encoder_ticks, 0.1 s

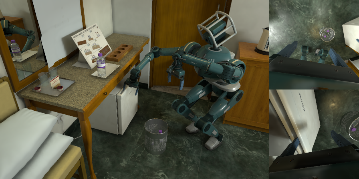R joints 75 57 -96 75 -107 67 -13, 528 -438 503, 13 -19 -97, -59 77 -23, 110. L joints 115 23 -95 84 112 -98 61, 473 82 822, 0 0 -100, 0 -100 0, 110. Torso joints 85. Base. Camera 1378 1048 1580, -44 -73 -53, -85 52 0
2897,2692,957,2906,826,2809,1905,110,3356,2312,971,3005,3326,938,2748,110,85,0,0,2048

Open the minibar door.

2882,2681,955,2881,834,2794,1890,110,3357,2312,971,3005,3327,938,2747,110,85,0,0,2048
